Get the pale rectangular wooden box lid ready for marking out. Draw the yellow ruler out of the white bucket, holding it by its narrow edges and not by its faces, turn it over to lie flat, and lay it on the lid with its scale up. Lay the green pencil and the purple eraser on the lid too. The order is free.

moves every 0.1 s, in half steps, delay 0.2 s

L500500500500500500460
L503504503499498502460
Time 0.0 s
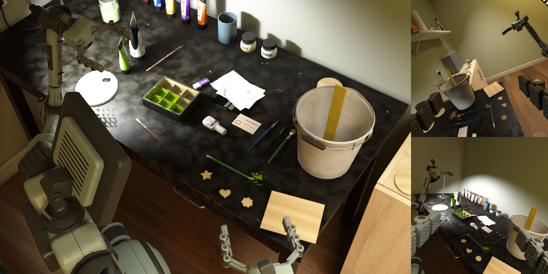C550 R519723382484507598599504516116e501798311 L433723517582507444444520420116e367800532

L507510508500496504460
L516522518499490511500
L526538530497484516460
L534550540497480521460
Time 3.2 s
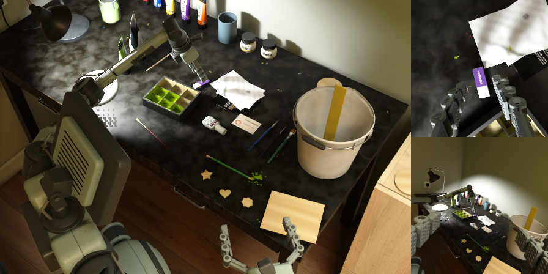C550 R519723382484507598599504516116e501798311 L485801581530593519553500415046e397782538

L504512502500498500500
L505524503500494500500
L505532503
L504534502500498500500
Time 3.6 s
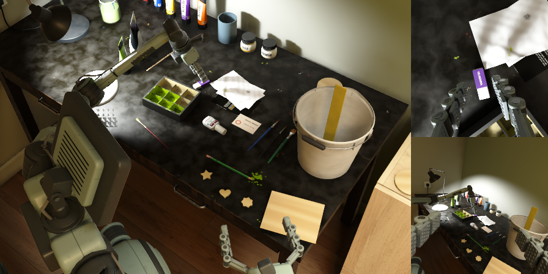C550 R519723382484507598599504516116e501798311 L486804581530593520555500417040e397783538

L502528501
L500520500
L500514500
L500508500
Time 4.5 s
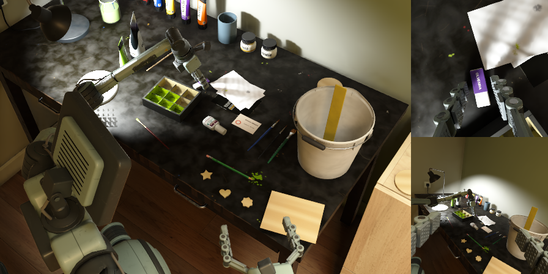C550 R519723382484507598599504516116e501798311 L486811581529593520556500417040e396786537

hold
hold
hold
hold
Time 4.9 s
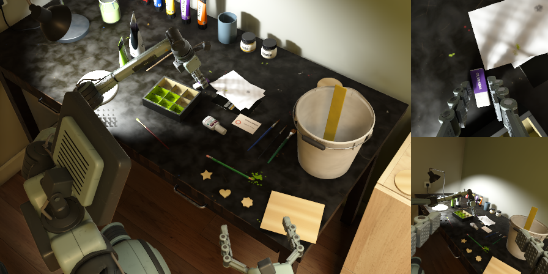C550 R519723382484507598599504516116e501798311 L486811581529593520557500418021e396786537

hold
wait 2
L500488500
L500470500
L501444498500502500500
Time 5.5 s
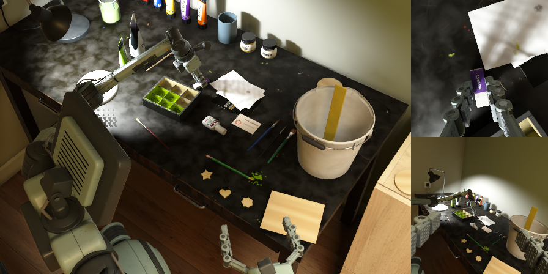C550 R519723382484507598599504516116e501798311 L486810581529593520557500418021e396785538

L504426491
L514424465500506500500
L527438437500510500500
L536464417500514500500e530504492
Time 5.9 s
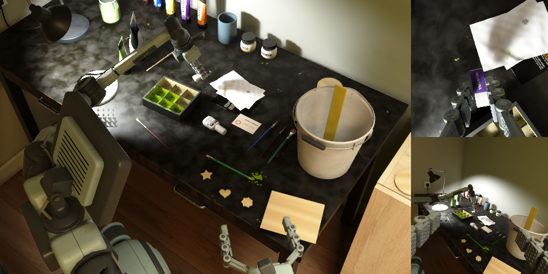C550 R519723382484507598599504516116e501798311 L488796578530593519554500416021e400780538

L539488406500518500500
L541500402500518500500e520502494
L541500402498518499500e520492496
L540498404498518499500e528494493
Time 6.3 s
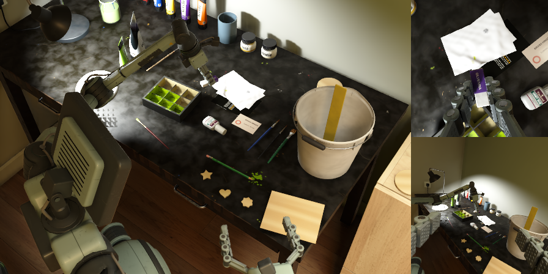C550 R519723382484507598599504516116e501798311 L496791558532593517544501410021e406780537

L541500402497518501500e528490493
L541500402497516501500e533486491
L541500402498516499500
L541500402500518500500e540490485
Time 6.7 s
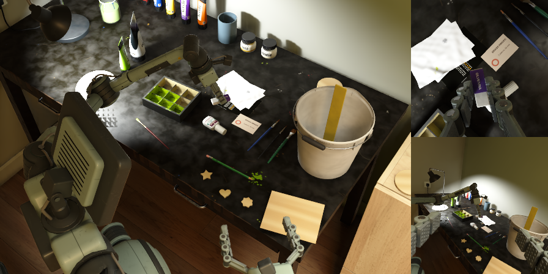C550 R519723382484507598599504516116e501798311 L505791536534594511532500405021e412778535

L541500402500518500500e540482485
L539498401498518499500
L539500401498518499500
L541500402498518499500
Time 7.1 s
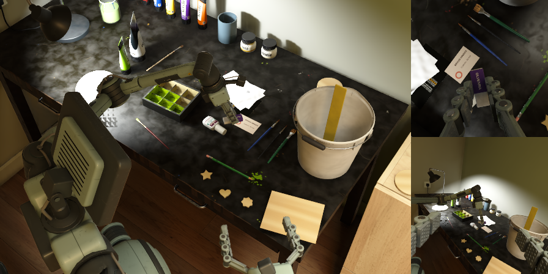C550 R519723382484507598599504516116e501798311 L515791514535594507519500402021e422775531

L541500402500518500500
L540500404500516500500
L541500402499516497500
L541498402499518497500
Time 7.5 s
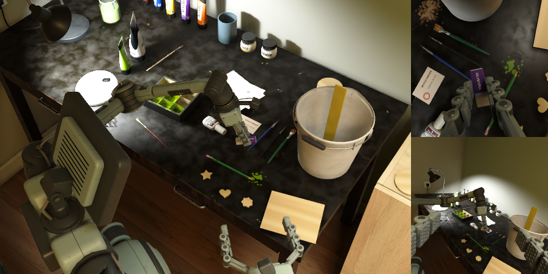C550 R519723382484507598599504516116e501798311 L523791495535594503507500400021e432775526

L538498403500518500500
L539500401500518500500
L541500402498518499500
L541500402498518499500
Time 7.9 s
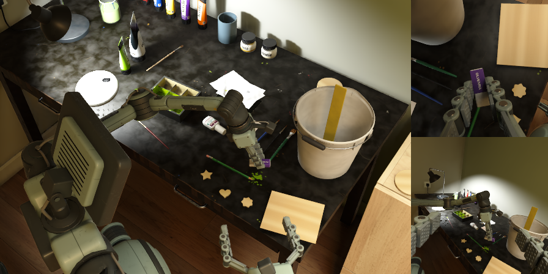C550 R519723382484507598599504516116e501798311 L533791470535594497492500400021e448772512

L538502403499516497500e547494436
L538510403501516498500e542500433
L539518406501518498500
L535528415499518497500
